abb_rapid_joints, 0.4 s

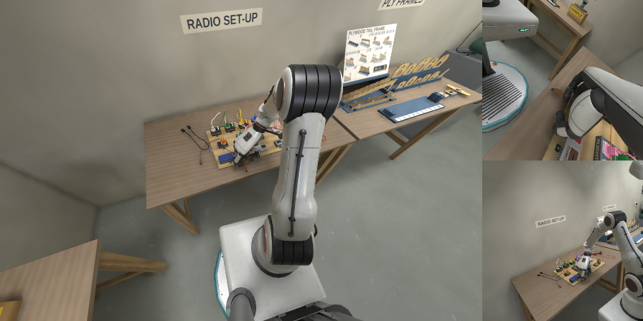R joints 15 28 109 -125 -83 68, 479 -17 12, -8 -3 -100, -27 96 -1, 21, tips 24 36 155, 24 97 156, 9 62 105, -14 57 94, -30 55 84. Torso joints 508. Base. Camera 12 138 715, 57 -14 -81, -25 -97 0
MoveAbsJ [15.0,27.8,108.6,-125.3,-83.4,67.7], vmax, fine, tool0;
g_MoveTo 21.2;
Set_thumb [24.0,36.5,154.9];
Set_index [24.1,96.6,156.1];
Set_middle [8.8,61.5,105.4];
Set_ring [-14.0,57.1,93.8];
Set_little [-30.0,55.4,84.5];
Set_torso [507.8];
Set_base [0.0,0.0,0.0];

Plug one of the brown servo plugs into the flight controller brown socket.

MoveAbsJ [15.5,28.6,109.4,-124.8,-81.1,66.0], vmax, fine, tool0;
Set_thumb [23.4,35.8,154.9];
Set_index [23.9,96.6,155.9];
Set_middle [8.7,61.5,105.5];
Set_ring [-14.1,57.1,94.4];
Set_little [-30.1,55.4,83.9];
Set_base [0.1,0.0,0.0];
